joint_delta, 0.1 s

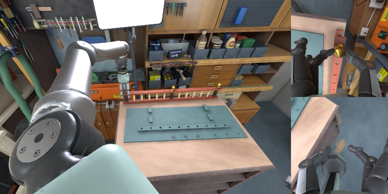R joints 112 46 -113 126 -70 -17 -102, 533 -203 220, 43 -1 -90, -1 -100 0, 40, tips 0 -30 145, 23 102 129, 0 28 147, -23 103 129. L joints 106 67 -131 54 -72 20 -47, 477 690 134, 0 0 -100, 57 82 0, 19, tips 0 19 144, 23 -80 144, 0 -18 146, -23 -77 145. Torso joints 934. Base. Head 48 42. Camera 112 65 707, 49 55 -67, 74 -67 0

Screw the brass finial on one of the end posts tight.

R507501503502495508502501t500500500i500500500m500501500r500500500 L514498488499494506363485t500472486i500500500m500539476r500500500 T495
